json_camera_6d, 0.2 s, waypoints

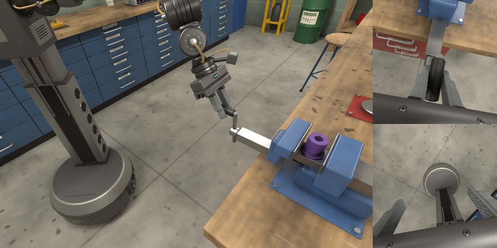R -694 -204 437, 6 75 66, -100 9 -1, 110. L 112 -36 594, 47 84 29, -65 55 -52, 22. Camera 1390, -6 -75 -66
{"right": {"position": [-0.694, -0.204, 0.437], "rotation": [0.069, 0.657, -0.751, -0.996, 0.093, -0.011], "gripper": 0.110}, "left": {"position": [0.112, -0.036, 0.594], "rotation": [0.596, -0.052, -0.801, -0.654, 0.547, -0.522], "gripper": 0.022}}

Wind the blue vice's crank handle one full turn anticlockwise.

{"right": {"position": [-0.694, -0.204, 0.437], "rotation": [0.069, 0.656, -0.752, -0.996, 0.092, -0.011], "gripper": 0.110}, "left": {"position": [0.138, -0.051, 0.624], "rotation": [0.593, -0.050, -0.804, -0.647, 0.566, -0.512], "gripper": 0.000}}
